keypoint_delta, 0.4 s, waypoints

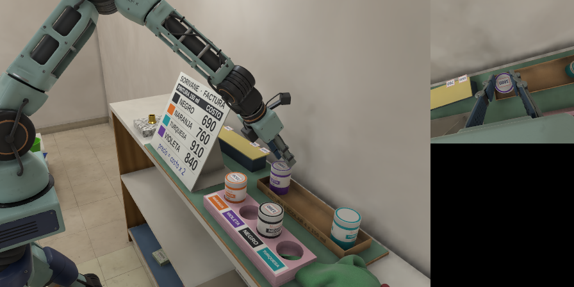R 192 469 839, 51 81 29, 49 1 -87, 38. Base. Camera 597, 1 46 89, 100 -1 0

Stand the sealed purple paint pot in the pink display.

R494504497504497502504497502
